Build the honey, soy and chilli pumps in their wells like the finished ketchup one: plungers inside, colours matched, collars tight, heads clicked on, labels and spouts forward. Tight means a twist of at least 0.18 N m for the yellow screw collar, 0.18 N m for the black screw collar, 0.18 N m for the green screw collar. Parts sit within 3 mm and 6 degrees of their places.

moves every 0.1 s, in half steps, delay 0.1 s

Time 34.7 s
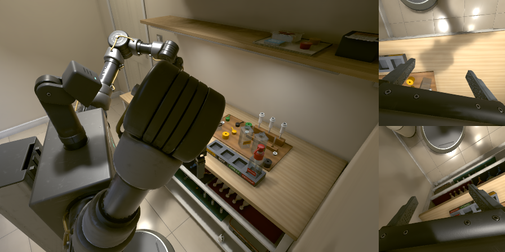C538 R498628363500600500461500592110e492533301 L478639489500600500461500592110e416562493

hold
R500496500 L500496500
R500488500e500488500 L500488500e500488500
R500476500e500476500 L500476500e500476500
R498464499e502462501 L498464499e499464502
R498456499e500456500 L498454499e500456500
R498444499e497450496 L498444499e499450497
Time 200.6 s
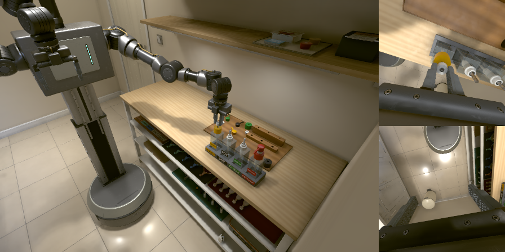C538 R377579424500600500575500566110e316483410 L533654454500600500574500433022e474598498

L500510500
L500510500
L500510500
L500510500
L500510502
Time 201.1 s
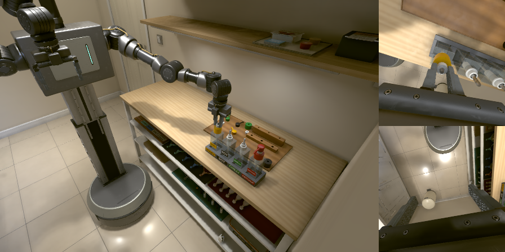C538 R377579424500600500575500566110e316483410 L533657454500600500574500433022e474598498

L500510500
L500506500
hold
hold
L500502500500500500513
hold
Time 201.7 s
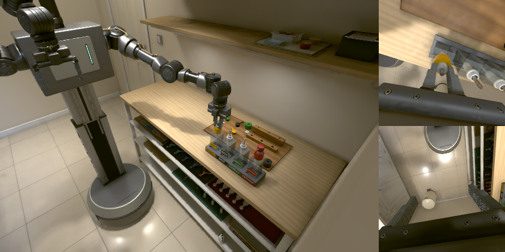C538 R377579424500600500575500566110e316483410 L533658454500600500574500433022e474599499

hold
hold
L498494500
L498470500
L500446502498498500522
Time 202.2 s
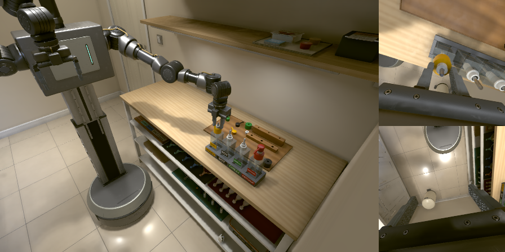C538 R377579424500600500575500566110e316483410 L533658454500600500574500433035e474599499

L507440509498494498500
L512456523496486496500
L520490548496478494500
L527520570494472494500
L529542589494468494500
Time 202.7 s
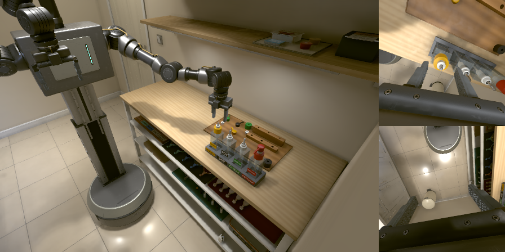C538 R376579423500600500575500566110e316483410 L535648458503600498580496440057e474601500

L526550598496464496500
L518552602496464498500
L512550601496464498500
L508550605496462498500
L506548605496462498500
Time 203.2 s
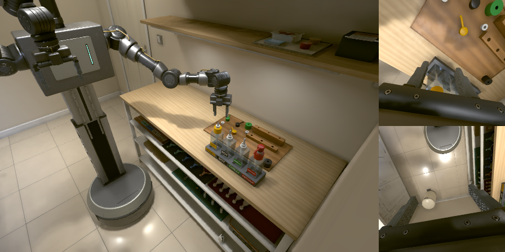C538 R377579424500600500575500566110e316483410 L541661484508600495594491469057e470618515

L504546607496462500500
L500544606498462500500
L497544608498462502500
L495542610498462502500
L493538610498460502500
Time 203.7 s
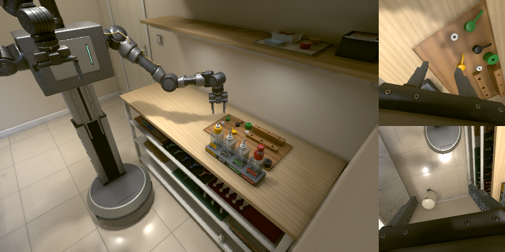C538 R377579424500600500575500566110e316483410 L541672510509599495600491501057e465628529

L491534608498462502500
L491532610498462502500
L491530612498462502500
L491528614498462504500
L491526614500462506500
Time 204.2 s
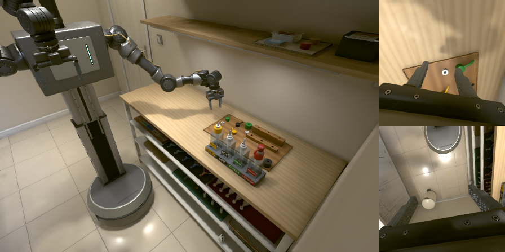C538 R377579424500600500575500566110e316483410 L539681537509599496594493533057e461633542

L491522614502462506500
L491520614501462508500
L494514604503464510500
L497508584505468512500
L498504550503480510500
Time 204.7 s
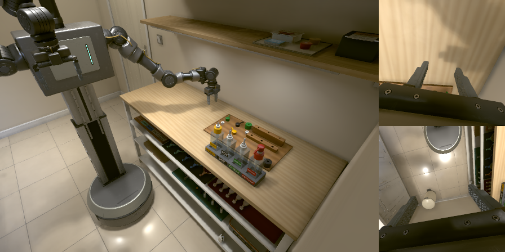C538 R377579424500600500575500566110e316483410 L537686564503600498579499561057e462630556

L498500520
hold
hold
hold
hold
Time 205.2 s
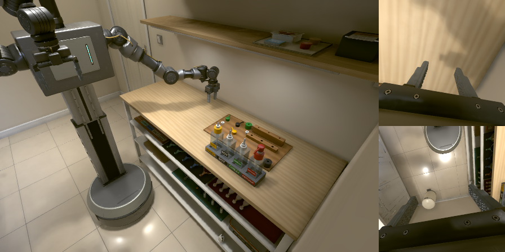C538 R377579423500600500575500566110e316483410 L537686568500600499575501566057e463629558

hold
B506500500
B516500500
B527500500
B538500500
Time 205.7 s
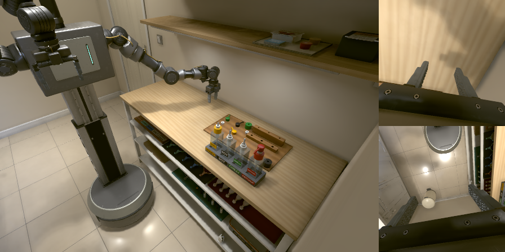C538 R378578422500600500575500566110e318483408 L539685566500600499575501566057e465629555

B548500500
B555500500
B560500500
B566500500
B567500500
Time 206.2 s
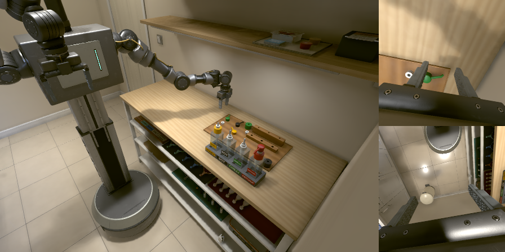C538 R400579397500600500575500566110e340483383 L561686542500600499575501566057e487629530

B568500500
B566500501
B562500501
B556500500
B549500500
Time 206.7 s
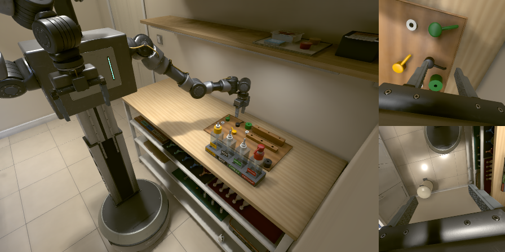C538 R421579372500600500575500566110e358483362 L582686518499600500575501566057e505629509

B540500500
B530500500
B519500500
hold
hold
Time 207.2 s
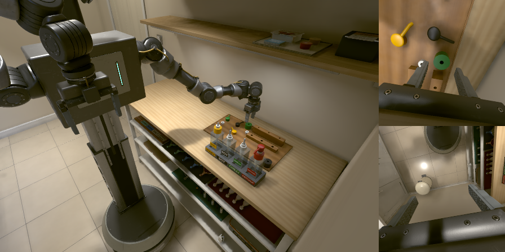C538 R433579359500600500575500566110e372483346 L593686505499600500575501566057e519629494

hold
L498520502 B501500500
L502544498
L502562496
L502562498
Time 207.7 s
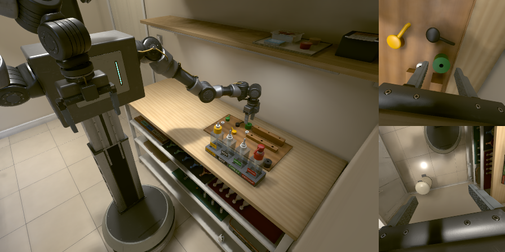C538 R432579360500600500575500566110e372483346 L593693505499600499575501566057e519628496

L498550500500500498500
L498532502
L498514502
L500504500
hold
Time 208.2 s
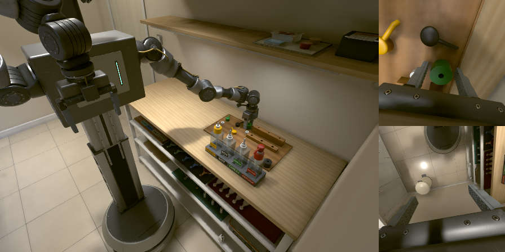C538 R432579360500600500575500566110e372483346 L592700505500600499575500566057e519627497

hold
hold
L498500500500500500476
hold
hold
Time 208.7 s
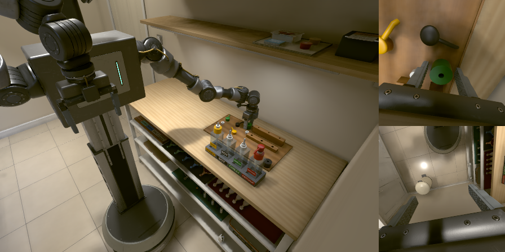C538 R432579360500600500575500566110e372483346 L592700505500600500575500566047e519627497

hold
hold
hold
L500490500500500498500
L502472500500498496500
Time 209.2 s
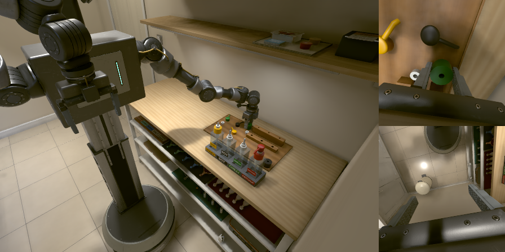C538 R432579360500600500575500566110e372483346 L592700505500600500575500566042e519627497

L502458498503494488500
L500452496506488476500
L495450492508482471500
L493444485507478466500
L494434471503474466500
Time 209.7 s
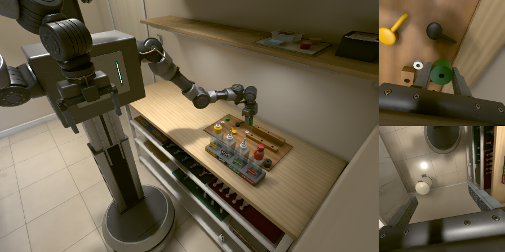C538 R432579360500600500575500566110e372483346 L592688504519598505566483573042e507639493

L493428457497470466500
L497422442493464467500
L498420426488462471500
L503424414484460477500
L506430406480460480500
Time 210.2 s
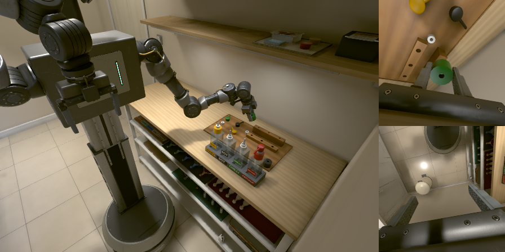C538 R432579360500600500575500566110e372483346 L592670489541591509536475590042e498647484

L510438402477462486500
L512444401477464490500
L512452403476466494500
L512458407478468498500
L508472430484478501500
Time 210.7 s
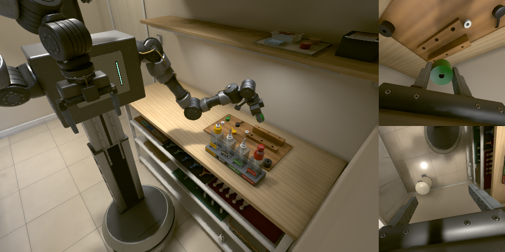C538 R432579360500600500575500566110e372483346 L594658467546588506507490599042e501645479

L503484462492488501500
hold
hold
hold
hold
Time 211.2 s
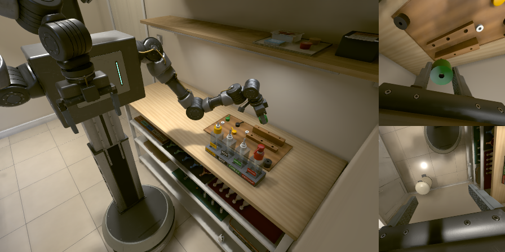C538 R432579360500600500575500566110e372483346 L595655460545589505499495600042e504643476

hold
B496500500
B485500500
B469500500
L493494507498500498500 B455500500
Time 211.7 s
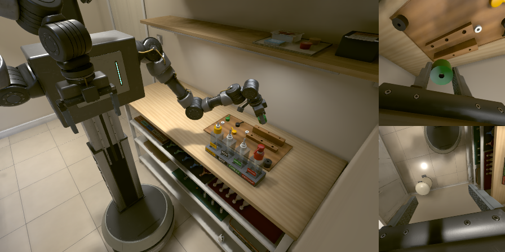C538 R431579361499600501575500566110e370483348 L593656462545589505499495600042e503643478

B447500500
B443500501
B446500501
B455500500
B468500500
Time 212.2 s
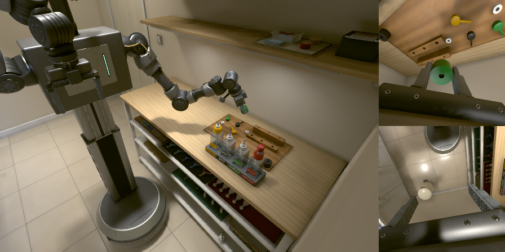C538 R409578387500600500575500566110e350483372 L571654487546589504499496600042e482643502

B483500500
hold
hold
hold
L500500500
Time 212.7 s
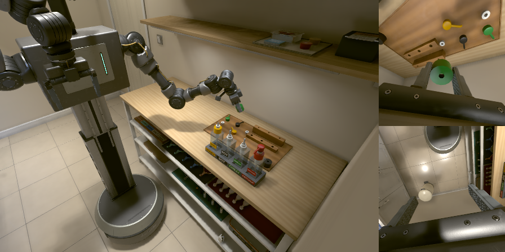C538 R407579389500600500575500566110e347483375 L570655489546589505499495600042e479643505

hold
hold
hold
hold
L503496464496490506500
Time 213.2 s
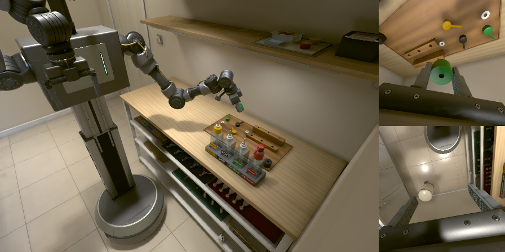C538 R407579389500600500575500566110e347483375 L569655490546589504499496600042e479643505

L504490432489478511500
L506488404485470517500
L507490394482466519500
L507492386482464521500
L508492384480460520500
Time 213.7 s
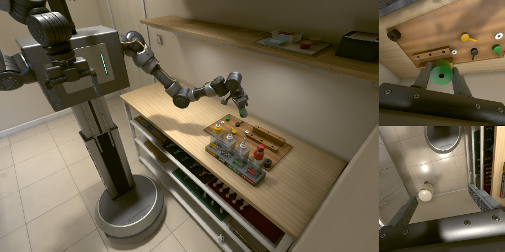C538 R407579389500600500575500566110e347483375 L571653471534594504478504597042e486637497

L506490384482460523500
L501486386482458523500
L493478389486458523500
L485474390488458523500
L478472400492462523500
